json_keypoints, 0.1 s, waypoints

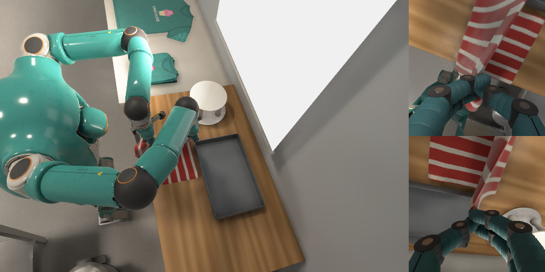R 494 -97 202, 15 14 -98, -31 95 9, 0, tips 0 -6 145, 12 -1 144, -12 4 147. L 335 -89 204, 8 9 -99, 32 -95 -6, 0, tips 0 5 145, 12 8 142, -12 -6 146. Base. Camera 334 -547 1059, 21 44 -87, 96 -25 11
{"right": {"points": [475.6, -114.0, 319.6, 497.0, -106.4, 201.4, 490.8, -87.5, 203.2], "thumb": [0.0, -6.4, 145.4], "index": [11.5, -1.4, 143.9], "middle": [-11.5, 4.3, 147.0]}, "left": {"points": [325.4, -99.4, 322.8, 338.1, -98.1, 203.1, 331.8, -79.2, 204.3], "thumb": [0.0, 4.5, 145.0], "index": [11.5, 8.3, 141.6], "middle": [-11.5, -5.9, 146.2]}, "base": [0.0, 0.0, 0.000]}

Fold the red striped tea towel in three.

{"right": {"points": [477.1, -157.8, 310.7, 498.6, -150.5, 192.4, 492.4, -131.6, 194.1], "thumb": [0.0, 21.1, 127.5], "index": [11.5, -17.0, 134.2], "middle": [-11.5, -20.0, 132.7]}, "left": {"points": [324.9, -142.3, 313.9, 337.7, -142.4, 194.2, 331.3, -123.1, 195.2], "thumb": [0.0, -23.1, 126.2], "index": [11.5, 19.9, 133.7], "middle": [-11.5, 17.3, 133.6]}, "base": [-0.2, 0.0, 0.000]}
